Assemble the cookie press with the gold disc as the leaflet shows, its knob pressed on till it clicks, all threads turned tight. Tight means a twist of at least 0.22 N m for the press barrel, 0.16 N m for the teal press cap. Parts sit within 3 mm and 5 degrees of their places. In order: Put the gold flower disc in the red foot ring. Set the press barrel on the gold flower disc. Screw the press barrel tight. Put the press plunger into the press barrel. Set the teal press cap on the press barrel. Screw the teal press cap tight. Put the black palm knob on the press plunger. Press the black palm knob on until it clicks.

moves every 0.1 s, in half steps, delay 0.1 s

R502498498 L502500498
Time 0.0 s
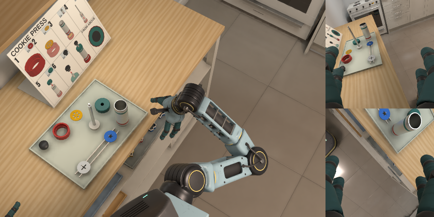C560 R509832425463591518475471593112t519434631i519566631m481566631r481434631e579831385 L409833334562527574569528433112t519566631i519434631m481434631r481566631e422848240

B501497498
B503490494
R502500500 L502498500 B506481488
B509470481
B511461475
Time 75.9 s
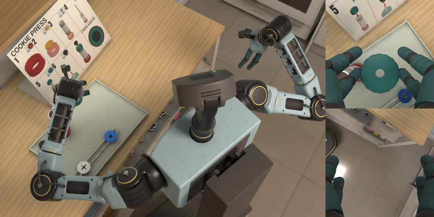C560 R587832497472591530510471595112t519434631i519566631m481566631r481434631e638831435 L424841455483587547594500534049t519533631i519467631m481465631r481536631e423821358

L422454438500490500500r500484498
L425492440500490500500m500515497r500483497
L437512449
L457516466m500516497r500482497
hold
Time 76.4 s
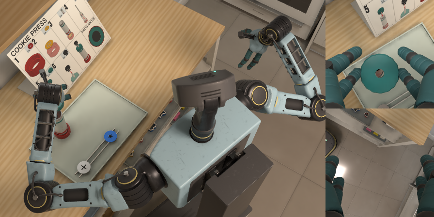C560 R587832497472591530510471595112t519434631i519566631m481566631r481434631e638831435 L410838445481587546592499539049t519533631i519467631m481465631r481536631e422818348

L491504491498498502500r500482497
L500500496m500517497r500481496
hold
L502498498500500500500m500518497r500480496
hold
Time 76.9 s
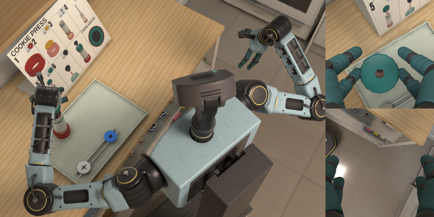C560 R587832497472591530510471595112t519434631i519566631m481566631r481434631e638831435 L409838444480587545592500540049t519533631i519467631m481465631r481535631e422818348

L502502498m500519497r500480496
L502510498r500479496
L502516498m500520497
L502520498
L502524498m500521496r500478495
L502530498
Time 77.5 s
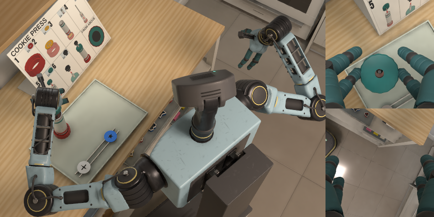C560 R587832497472591530510471595112t519434631i519566631m481566631r481434631e638831435 L409841444480587546592500540049t519533631i519467631m481464631r481535631e422819347

L502536498m500522496
L502540496r500477495
L500540498m500523495
L500538496
L500532498m500524495
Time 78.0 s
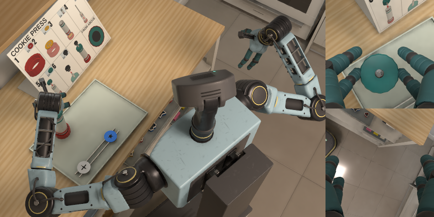C560 R587832497472591530510471595112t519434631i519566631m481566631r481434631e638831435 L409849444480587545592500540049t519533631i519467631m481464631r481535631e423821345

L502526496r500476495
L502518498
Lm500525494
Lr500475494
Lm500526494
hold
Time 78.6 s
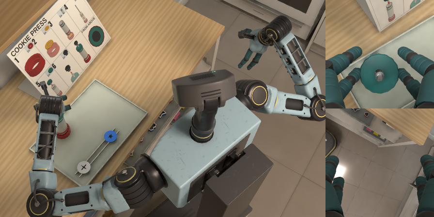C560 R587832497472591530510471595112t519434631i519566631m481566631r481434631e638831435 L409852444480587546592500540049t519533631i519467631m481465631r481535631e423822345

Lm500527494r500474494
hold
L500500498m500528493
Lr500473494
hold
L502500498m500529493
Lr500472493
Lm500529492
L500500498m500530492
hold
Lt500507500i500493500m500525494r500477495
Lt500512500i500488500m500518497r500484498
Lm500516497r500486498
Li500492500m500515498r500488499
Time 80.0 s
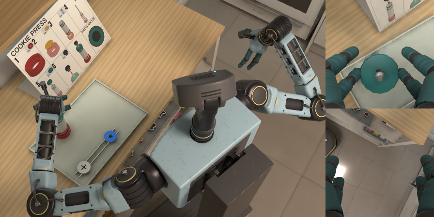C560 R587832497472591530510471595112t519434631i519566631m481566631r481434631e638831435 L409852444480587545592500540068t519543631i519459631m481465631r481535631e423822345

Lm500513498r500489499
Lm500511499r500491499
Lm500509499r500492499
Lm500507499r500494499
Lm500505500r500496500
Lm500504500r500497500
Lm500502500r500499500
Lm500501500r500501500
Lm500499500r500502500
Lm500497500r500503500
L502498498m500496500r500504500
Lm500495500r500506500
Lm500494500
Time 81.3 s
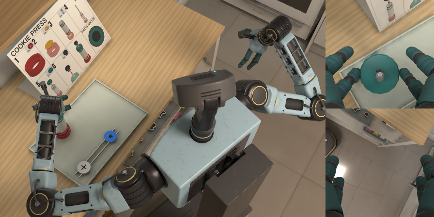C560 R587832497472591530510471595112t519434631i519566631m481566631r481434631e638831435 L409852444480587545592500540073t519545631i519455631m481461631r481540631e423822345

Lr500504500
hold
Lm500498500
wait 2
L502504496489480493500
L501510494479460486500
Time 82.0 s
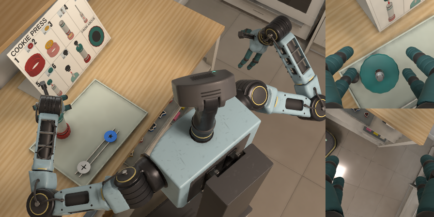C560 R587832497472591530510471595112t519434631i519566631m481566631r481434631e638831435 L409852444480587544591500541073t519545631i519455631m481455631r481545631e423822345

L501512492468438479500
L501512492461426471500t500495500i500505500m500504500r500496500
L503508492461420465500
L505504490463418461500t500490500i500510500m500510500r500490500
L507502489469422461500t500488500i500512500m500511500r500489500
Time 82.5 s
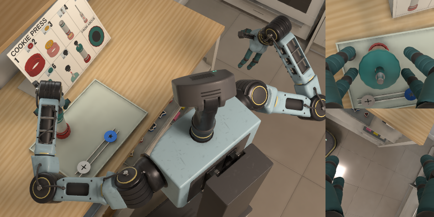C560 R587832498472591530510471595112t519434631i519566631m481566631r481434631e638831435 L409855442485598514562498578063t519539631i519460631m481459631r481541631e424823361

L509502491475430464500t500488500i500512500m500511500r500488500
L507500493484450475500t500495500i500505500m500506500r500495500
Lt500499500i500505500m500500499r500501500
Lt500494499i500510498m500512498r500490498
L502500498500498498500t500480494i500529490m500531490r500470490
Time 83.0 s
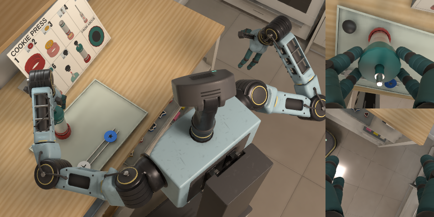C560 R587832497472591530510471595112t519434631i519566631m481566631r481434631e638831435 L410855441499600500534500594045t519530631i519469631m481466631r481534631e426823369

Lt500469488i500544479m500546479r500454479
Lt500468486i500545476m500548476r500452476
L500508498t499472489i500542480m500545479r500455479
L500516498500506500500t499476491i500538483m500542482r500458482
L500518498502542500500t499478492i500535485m500539484r500461484e496496494
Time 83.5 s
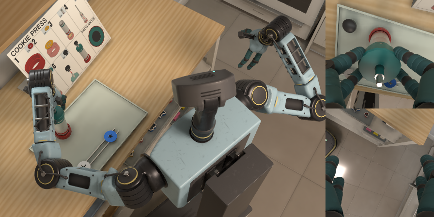C560 R587832497472591530510471595112t519434631i519566631m481566631r481434631e638831435 L410855441499600500534501594038t519526630i519472630m481468631r481531631e426823369

L500516498502586498500t499479493i500534486m500537485r500463485
L500516498500620498500t499480493i500533487m500536486r500464486
L500516498500638498500t499480494m500536487
L500516496500644498500
L500516496500646498500t499478493i500535486m500538485r500462485
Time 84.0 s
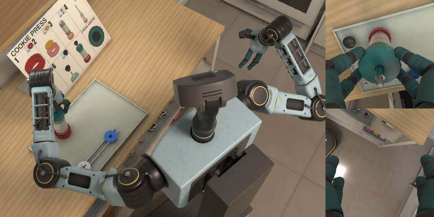C560 R587832497472591530510471595112t519434631i519566631m481566631r481434631e638831435 L411856441499600500587500549039t519527630i519472630m481468631r481532631e425820369

L497516494500646500500
L497516494500646500500e493488491
L496516494500646500500e493486491
L496516494498646498500
L494516495498646498500
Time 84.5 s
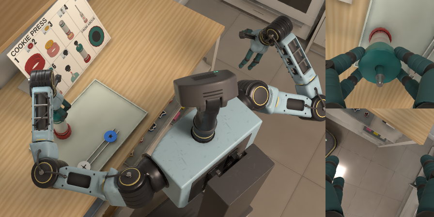C560 R588832497472591530510471595112t519434631i519566631m481566631r481434631e638831435 L411856441499600501589501454039t519527630i519472630m481468631r481532631e424817367

L494516497498646498500
L494516497498646500500
L494518497500646500500
L494518499500646500500
L494518499498646500500e498492496
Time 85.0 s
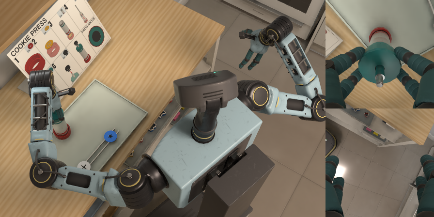C560 R588832497472591530510471595112t519434631i519566631m481566631r481434631e638831435 L411856441500600501512501401039t519527630i519472630m481468631r481532631e423816367

L494516501498646500500e498490498
L494516501498646500500e498490498
L496516500498646500500e498492498
L496518500500646500500e498494498
L498518500500646500500e498494498
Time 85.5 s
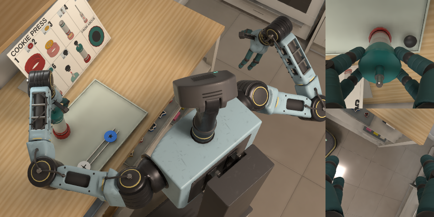C560 R587832497472591530510471595112t519434631i519566631m481566631r481434631e638831435 L411856440500600500424500435039t519527630i519472630m481468631r481532631e422813366

L498518502500646500500
L498518502500646500500
L500518502500646502500
L500518502500646502500
L502516500500646502500
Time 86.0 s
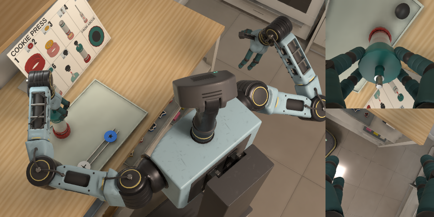C560 R587832497472591530510471595112t519434631i519566631m481566631r481434631e638831435 L410856441500600500403500526039t519527630i519472630m481468631r481532631e422812366

L502516498498648500500
L502516498498640500500
L502512498498604500500
L502508498
L502506498
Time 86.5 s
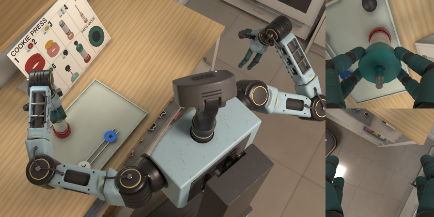C560 R587832497472591530510471595112t519434631i519566631m481566631r481434631e638831435 L410856441499600500452500588039t519527630i519472630m481468631r481532631e422811366

hold
hold
hold
L500500498
hold
L500500498
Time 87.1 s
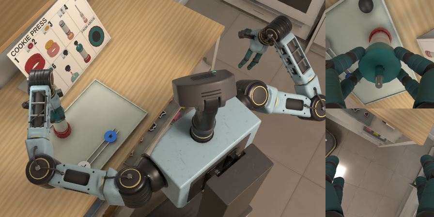C560 R587832497472591530510471595112t519434631i519566631m481566631r481434631e638831435 L410856441499600499455500589038t519527630i519472630m481468631r481532631e422811366

hold
hold
L502504496502502500500t500485496i500523493m500526493r500474493
L502508496502504498500t500497499i500506499m500506499r500494499
L502508496502494498500t500502500i500499500m500498500r500502500
L502508496502476498500t500503500i500497500m500496500r500503500
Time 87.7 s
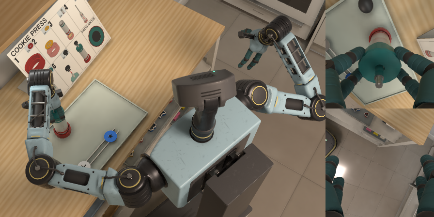C560 R587832497472591530510471595112t519434631i519566631m481566631r481434631e638831435 L410856441500600500456500590041t520528630i519471630m481468631r481533631e422811366

L500506496500438500500t500507500i500493500m500493500r500506500
L500504496500402500500t499510501i500490500m500491500r500508500
L500500496500374500500t499510501i500491501m500495500
L502498498500362500500t499505501i500495501m500499500r500501500
L502500498500356500500t500501500
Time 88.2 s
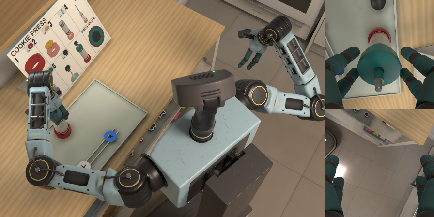C560 R587832497472591530510471595112t519434631i519566631m481566631r481434631e638831435 L410857441500600500417500556062t519540631i519462631m481460631r481541631e422813366

L502500498500356500500t500499500e502506502
L500500498500356500500
L500500498500356500500
L500500498500354500500
L502500496500354500500
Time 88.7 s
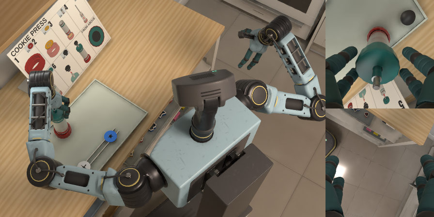C560 R587832497472591530510471595112t519434631i519566631m481566631r481434631e638831435 L410857441500600500407500463062t519539631i519461631m481461631r481539631e423814366

L502500498502354500500
L500498498502356500500e502508500
L500500498500356500500
L500498498500356500500
L502500498500356500500
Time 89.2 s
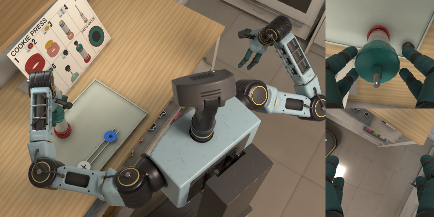C560 R587832497472591530510471595112t519434631i519566631m481566631r481434631e638831435 L410857441499600500479500402062t519539631i519461631m481461631r481539631e423816367

L502500498500356500500
L500500496502354500500e502508502
L500500496502354500500
L500498496502354500500
L500498498500356500500
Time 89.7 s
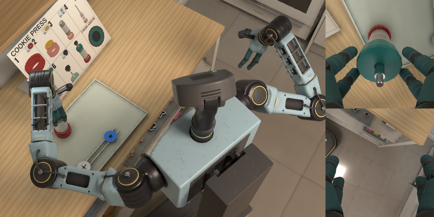C560 R587832497472591530510471595112t519434631i519566631m481566631r481434631e638831435 L410857441500600500570500429062t519539631i519461631m481461631r481539631e424818367

L500500498500356500500
L502500498500356500500e502504504
L502500498500356500500e498494498
L502500496500356500500
L500498496500356500500
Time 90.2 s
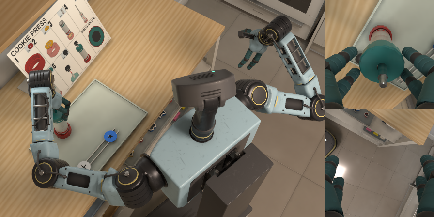C560 R587832497472591530510471595112t519434631i519566631m481566631r481434631e638831435 L411857441500600499598500518062t519539631i519461631m481461631r481539631e424819368

L500498498500354500500
L500498498500354500500
L502500498500362500500t500494500i500506500m500506500r500494500
L502498496500394500500t500497500i500505500m500505500r500495500
L502496496500434500500t500486498i500521496m500522496r500479496
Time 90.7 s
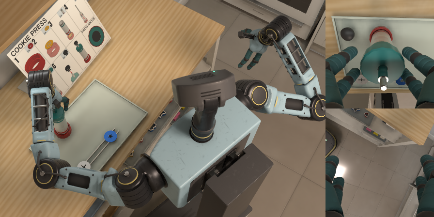C560 R587832497472591530510471595112t519434631i519566631m481566631r481434631e638831435 L410857441501600500541500591058t519537631i519463631m481463631r481538631e425822369

L500496496500468500500t500476494i500537488m500537488r500463488
L500498496t500468489i500545479m500545479r500454479
L500504496m500542480r500457480
L502512498500506502500
L502514498500546502500
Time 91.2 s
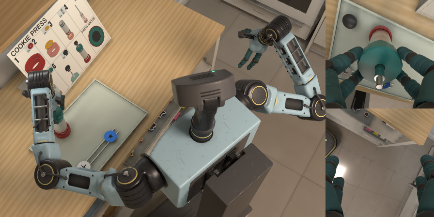C560 R587832497472591530510471595112t519434631i519566631m481566631r481434631e638831435 L410857441501600500521500598044t520531630i519470630m481471630r481530630e426823369

L500512498500590500500t499473491e496490494
L498512496500628500500e491484493
L498512496500646500500e491484491
L499512494500652500500e493488491
L499512494500652498500e493486493
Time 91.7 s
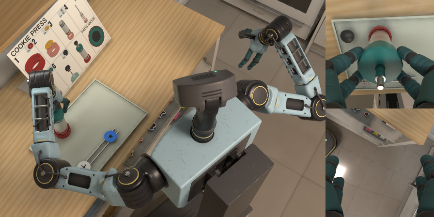C560 R587832497472591530510471595112t519434631i519566631m481566631r481434631e638831435 L411857441500600499576501565044t520531630i519470630m481471630r481530630e425820368

L499512494500654498500
L500512496500654498500
L500512496500654498500
L498512496500654498500
L500512496500654498500
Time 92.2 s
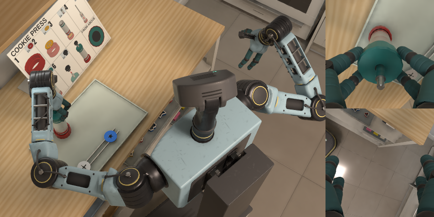C560 R587832497472591530510471595112t519434631i519566631m481566631r481434631e638831435 L411857441499600500595501468044t520531630i519470630m481471630r481530630e424817367

L499512494500654498500
L499512494500654500500
L499512494498654500500e495488492
L499512494498654500500e496486494
L499512494498654500500
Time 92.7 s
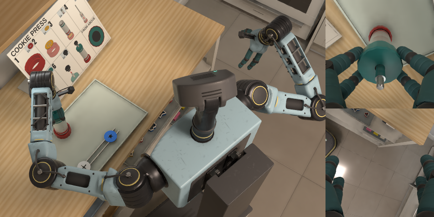C560 R587832498472591530510471595112t519434631i519566631m481566631r481434631e638831435 L411857441499600500522501402044t520530629i519470630m481471630r481530630e423815366

L499512494498654498500
L499512494498654498500
L497512492498654500500
L497512492498654500500
L497512492498654500500
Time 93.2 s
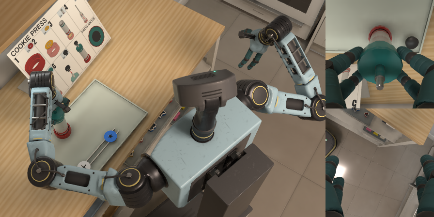C560 R587832498472591530510471595112t519434631i519566631m481566631r481434631e638831435 L411857441500600501427500431044t520530629i519470630m481471630r481530630e422814366

L497512494498654500500
L497512494498652502500e498492498
L497512494500652502500e496486496
L496512494500652502500e498492496
L496512494500654502500t498473491i501542480m501541480r501458480e498492498
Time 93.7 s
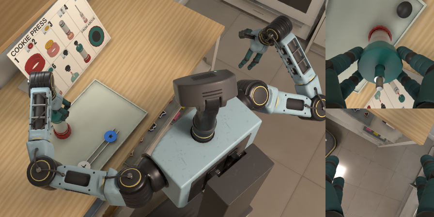C560 R587832497472591530510471595112t519434631i519566631m481566631r481434631e638831435 L411858441500600501407500536044t520531630i519470630m481471630r481530630e422812365

L496512496500654502500i501542480m501541480r501458480
L496512496500646502500i501542480m501541480r501458480
L496506496500608502500i501542480m501541480r501458480
L496502496500564502500i501542480m501541480r501458480
Li501542480m501541480r501458480
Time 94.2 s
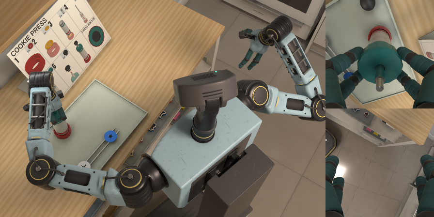C560 R587832497472591530510471595112t519434631i519566631m481566631r481434631e638831435 L411858441501600500463500593044t519531630i519470630m481471630r481530630e422810365

Li501542480m501541480r501458480
Li502542480m502541480r502458480
Li502542480m502541480r502458480
Li502542480m502541480r502458480
Li502542480m502541480r502458480
Lt499479494i501533487m501533487r501467487
L498502496500504500500t500493499i501512498m501512498r501488498
Lt500501500i500499500m500499500r500501500
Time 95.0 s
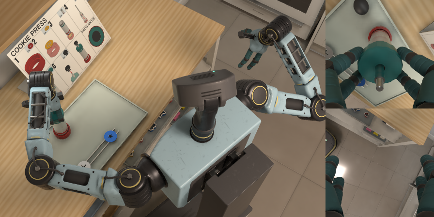C560 R587832497472591530510471595112t519434631i519566631m481566631r481434631e638831435 L411858441500600500469500595045t519531630i519470630m481471630r481530630e422810365

L498502498502494500500t500503500i500497500m500497500r500503500
L500502498502474502500t500504500i500495500m500495500r500504500
L500502498502436502500t499507500i500493500m500492500r500507500
L500502496500398500500t499506501i500492501m500491501r500508501
L500500496500372500500t499503501i500495501m500495501r500505501
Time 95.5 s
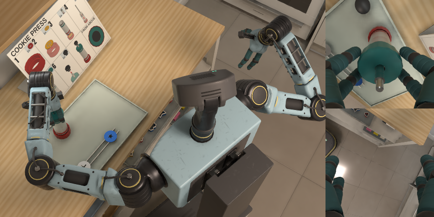C560 R587832497472591530510471595112t519434631i519566631m481566631r481434631e638831435 L410858441500600500453500588057t519538630i519464630m481464630r481536630e422811365

L500500498500358500500i500498501e500500502
L502498498500354500500
L502498498500352500500i500501500r500499500
L502498498500352500500
L500500498500350498500
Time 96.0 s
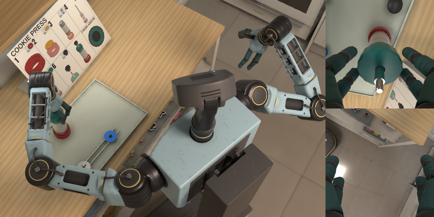C560 R587832497472591530510471595112t519434631i519566631m481566631r481434631e638831435 L410858441499600500401499513062t518539631i519461631m481461631r481539631e422812365

L500500498500350498500
L500500498500350500500
L502500498500352500500
L502498498500352500500e502506502
L500500496500352500500
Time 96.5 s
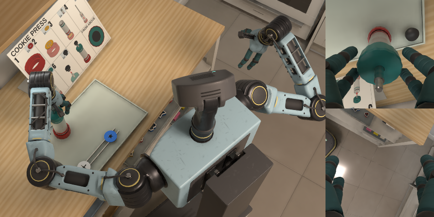C560 R587832497472591530510471595112t519434631i519566631m481566631r481434631e638831435 L411858441500600500436499423062t518539631i519461631m481461631r481539631e422814366

L500500496500352500500
L500500498500350500500
L500500498500350500500
L500498498502350500500
L502500496500352500500e502508500
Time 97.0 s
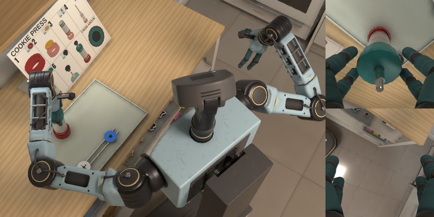C560 R587832497472591530510471595112t519434631i519566631m481566631r481434631e638831435 L410858441500600499531499405062t518539631i519461631m481461631r481539631e423816367

L502498498502352500500
L502500498500352500500
L500500498500352500500
L500500498500352500500
L500500496500352500500
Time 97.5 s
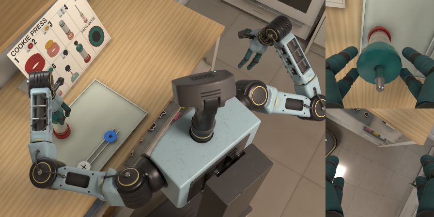C560 R587832497472591530510471595112t519434631i519566631m481566631r481434631e638831435 L410858441500600499597499475062t518539631i519461631m481461631r481539631e424818367

L500498498500350500500e504510502
L502498498500350500500
L502498498500350500500
L502500498500352500500
L500500498500358500500t500494500i500506500m500506500r500494500
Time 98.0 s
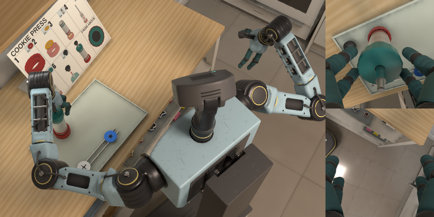C560 R587832497472591530510471595112t519434631i519566631m481566631r481434631e638831435 L410858441501600500572499569062t518539631i519461631m481461631r481539631e425821368

L498494498500392500500t500497500i500505500m500505500r500495500
L498488498500432500500t500486498i500521496m500521496r500479496
L498488498500468500500t500495500i500505500m500505500r500495500
Lt500495500i500499500m500501500r500501500
L500502498t500490499i500518496m500517497r500481496
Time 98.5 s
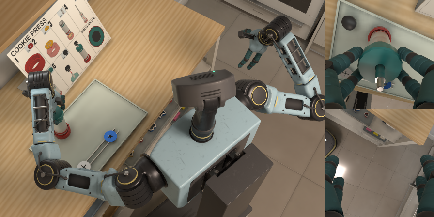C560 R587832497472591530510471595112t519434631i519566631m481566631r481434631e638831435 L410857441501600500522500598048t518532631i519468631m481468631r481533631e425823369

L502510498500506502500t500477493i500538486m500537486r500463486
L502512498500546502500t500468487i500550473m500549474r500451474e498494496
L502510498500590500500i500548475m500547475r500453475e496488496
L500510498500626500500t499471489i500546476m500545477r500455477e494484495
L500508496500644500500t499473490i500544478m500543479r500457479e494486495
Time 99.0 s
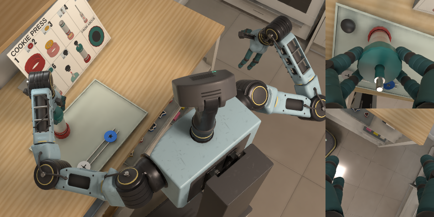C560 R587832497472591530510471595112t519434631i519566631m481566631r481434631e638831435 L410857441500600500546500589043t519529630i519470631m481470631r481529630e425821368

L500508496500652500500t499474491i500543480m500542480r500458481e494486495
L500508496500654500500t499475491i500542480m500541481r500459481
L500508496500654500500i500541481r500460482
L500508496500654500500t499475492m500540482
L500508496500654500500
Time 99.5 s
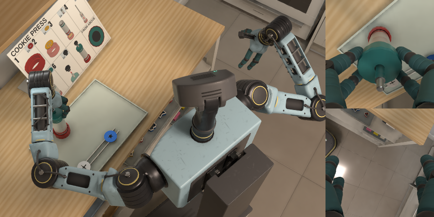C560 R587832497472591530510471595112t519434631i519566631m481566631r481434631e638831435 L410858441500600500600500509043t519529630i519470631m481470631r481529630e424818368

L500508496500654500500
L500508496500654500500
L500508496500654500500e494484495
L500508496500654500500
L500508496500654500500
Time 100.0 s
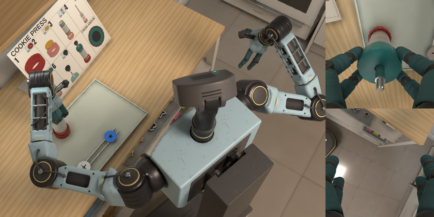C560 R587832497472591530510471595112t519434631i519566631m481566631r481434631e638831435 L410858441500600500559500419043t519529630i519470631m481470631r481529630e423816367

L500508496500654498500
L500508496500654500500
L500508496500654500500t499476492i501540482m501540482r501461483
L500508496500654500500
L500508496498654500500
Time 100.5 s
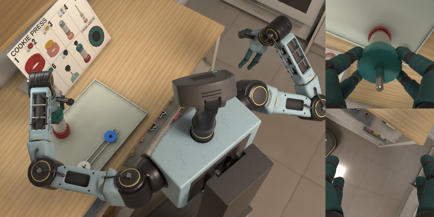C560 R587832497472591530510471595112t519434631i519566631m481566631r481434631e638831435 L410858441499600500461500408043t519529630i519470631m481470631r481530630e422814366

L500508496498654500500i501541481m501540482r501460482e498490496
L500508496498652500500e498488496
L500508496500652500500e496486496
L500508496500654500500
L500508496498654500500
